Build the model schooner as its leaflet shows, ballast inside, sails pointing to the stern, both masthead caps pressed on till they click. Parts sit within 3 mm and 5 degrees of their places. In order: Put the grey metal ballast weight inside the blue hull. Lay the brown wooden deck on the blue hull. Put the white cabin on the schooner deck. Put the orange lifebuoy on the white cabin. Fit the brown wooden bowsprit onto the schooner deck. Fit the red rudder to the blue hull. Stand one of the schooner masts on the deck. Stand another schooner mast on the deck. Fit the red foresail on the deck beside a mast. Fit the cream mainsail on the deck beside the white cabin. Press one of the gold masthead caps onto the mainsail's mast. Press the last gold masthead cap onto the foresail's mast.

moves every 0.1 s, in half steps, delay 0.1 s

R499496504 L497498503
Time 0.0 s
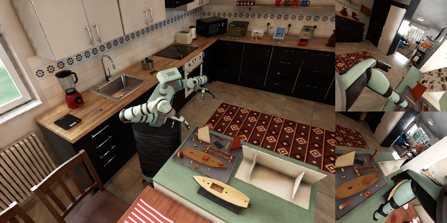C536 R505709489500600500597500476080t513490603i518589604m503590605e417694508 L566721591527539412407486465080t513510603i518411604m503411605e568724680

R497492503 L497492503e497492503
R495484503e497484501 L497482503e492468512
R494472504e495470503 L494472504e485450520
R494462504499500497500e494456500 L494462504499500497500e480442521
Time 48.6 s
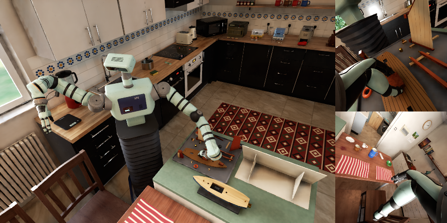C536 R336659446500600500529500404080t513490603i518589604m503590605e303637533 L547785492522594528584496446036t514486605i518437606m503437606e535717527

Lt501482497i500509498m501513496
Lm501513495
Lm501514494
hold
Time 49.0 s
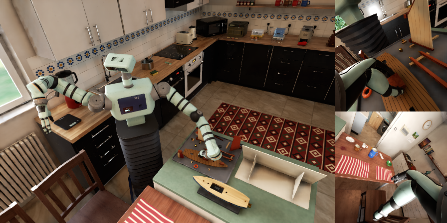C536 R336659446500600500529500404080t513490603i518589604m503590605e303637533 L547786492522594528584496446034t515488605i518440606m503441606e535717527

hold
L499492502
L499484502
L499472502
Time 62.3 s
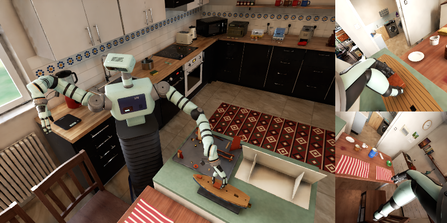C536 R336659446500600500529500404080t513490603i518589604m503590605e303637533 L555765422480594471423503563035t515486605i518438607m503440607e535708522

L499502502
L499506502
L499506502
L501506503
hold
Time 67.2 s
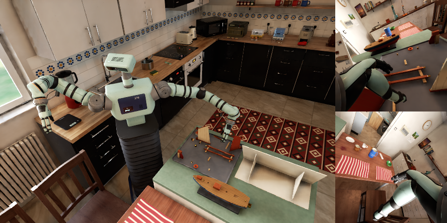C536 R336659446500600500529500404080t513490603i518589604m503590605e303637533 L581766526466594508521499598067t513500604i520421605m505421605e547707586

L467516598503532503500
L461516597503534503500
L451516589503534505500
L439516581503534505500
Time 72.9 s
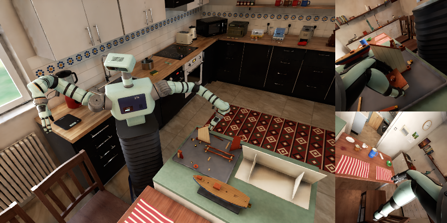C536 R336659447500600500529500404080t513490603i518589604m503590605e303637533 L568767549468594514543501590047t515491606i519430606m503432607e541704603

L550466416496466494500
L539468410496468494500
L530470405496468494500
L523470402497468497500
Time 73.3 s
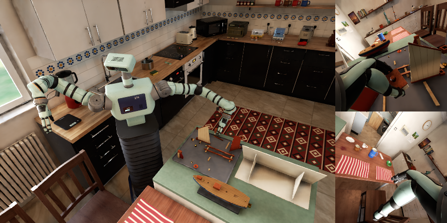C536 R336659447500600500529500404080t513490603i518589604m503590605e303637533 L578760530468595504520503598047t515491606i519430606m503432607e545704594

L516466402497470497500
L511462400494470498500
L506460403494470498500
L499460403496470499500
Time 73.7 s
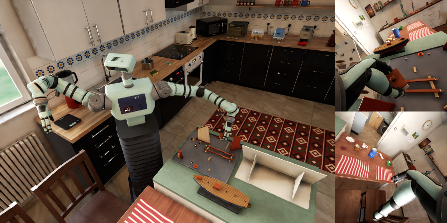C536 R336659446500600500529500404080t513490603i518589604m503590605e303637533 L582753508469595495498505600047t515491606i519430606m503432607e549703585

L492456404496470499500
L490452406496470499500e514472465
L487450407496470501500
L483450408496470501500
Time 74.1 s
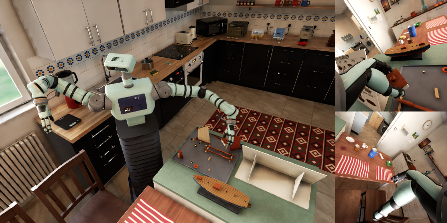C536 R336659446500600500529500404080t513490603i518589604m503590605e303637533 L581744487471595487475506597047t515491606i519430606m503432607e552698576

L481452407497470501500
L481452407498468499500
L479452406498468499500
L479452406497468501500
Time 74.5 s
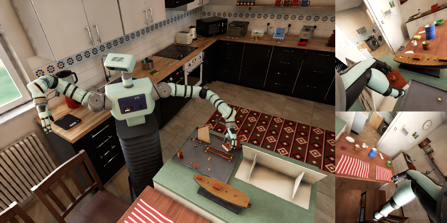C536 R336659446500600500529500404080t513490603i518589604m503590605e303637533 L578734467474594480453506588047t515491606i519430606m503432607e553694563

L479452406498468499500
L481454407500470500500
L484458410502472501500
L488460418502474501500
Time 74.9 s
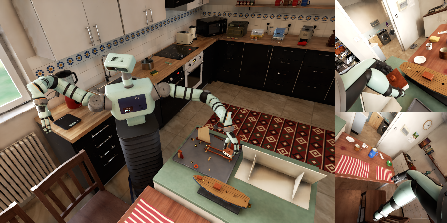C536 R336659446500600500529500404080t513490603i518589604m503590605e303637533 L575726449477594475436505577047t515491606i519430606m503432607e552693549

L488464428500476500500
L491470440501480498500
L493476451503484499500
L496480463503488499500
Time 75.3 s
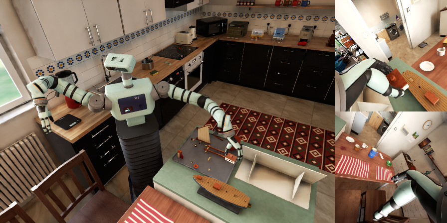C536 R336659446500600500529500404080t513490603i518589604m503590605e303637533 L573719431481594473423503564047t515491606i519430606m503432607e545690528

L496484475501492498500
L496490486
L497494495498498499500
hold
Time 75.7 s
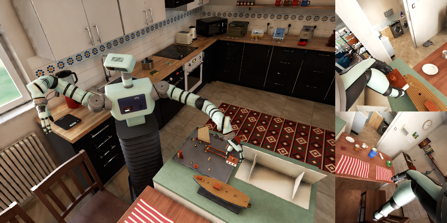C536 R336659446500600500529500404080t513490603i518589604m503590605e303637533 L572716426483595473420502560047t515491606i519430606m503432607e543689523

hold
hold
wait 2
L499498504
hold
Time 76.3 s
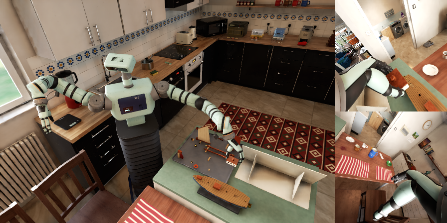C536 R336659446500600500529500404080t513490603i518589604m503590605e303637533 L572716426483595472420503559047t515491606i519430606m503432607e543689523

L501496504
hold
hold
R499500502 L499500502
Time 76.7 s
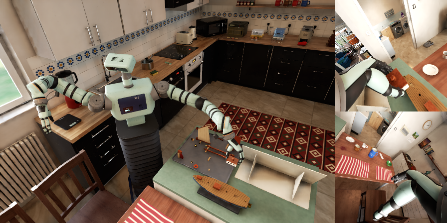C536 R336659446500600500529500404080t513490603i518589604m503590605e303637533 L572716426483595472420503559047t515491606i519430606m503432607e543689524

R499510502e503510499 L499510502e497520495
R499524502e504524499 L499524502e498540493
R500536500e505536497 L499538502e500552494
R502544501e504540499 L500546500502500501500e501554496
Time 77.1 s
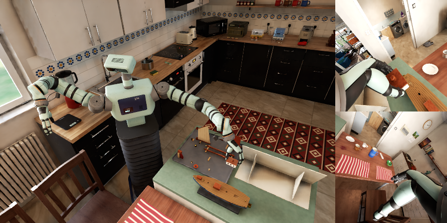C536 R336662446500600500529500404080t513490603i518589604m503590605e303639533 L572720426483595473420503559047t515491606i519430606m503432607e543693523

R501548503e506540502 L500548500e501556496
R499542502e506540500 L499540502e503554497
R499536502500500500500e505540497 L499534504e504550499
R499536504e505538497 L499536504e506548500
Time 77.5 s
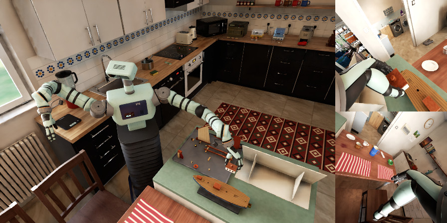C536 R336674445500600500529500404080t513490603i518589604m503590605e305651534 L572732426482595474420502559047t515491606i519430606m503432607e543708522

R499536504e507538498 L499536502e505546497
R499536502e507540498 L501536503e505548497
R499538502e508540496 L501536503e507550498
R499536502502500501500e507540498 L499536502e507548498
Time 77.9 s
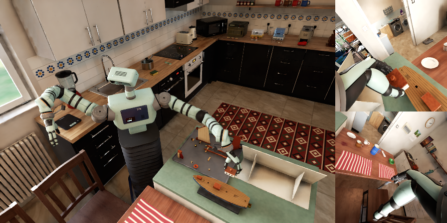C536 R336683445500600500529500404080t513490603i518589604m503590605e306660534 L573741426482595473420502559047t515491606i519430606m503432607e545719522

R499536504e507540498 L499534502e507548498
R499538504e506542500 L499536502e507548498
R499534504e506544500 L499534504e507548498
R499530504e506542500 L499530504e509548499
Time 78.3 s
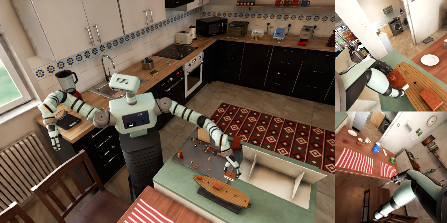C536 R336692445499600501529501404080t513490603i518589604m503590605e308669534 L573750426482595473420502559047t515491606i519430606m503432607e547730522

R498524506498500499500e508542501 L499522504e510544497
R498514506e506532500 L499508504498500499500e508530496
R498502506
R498496506 L499494504
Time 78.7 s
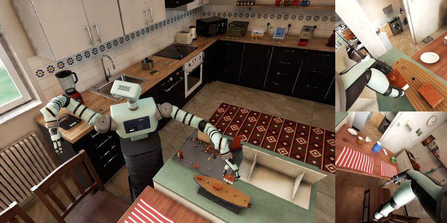C536 R336696446500600500529500404080t513490603i518589604m503590605e309676535 L573754426483595473420503559047t515491606i519430606m503432607e549736522

hold
hold
hold
L503500492
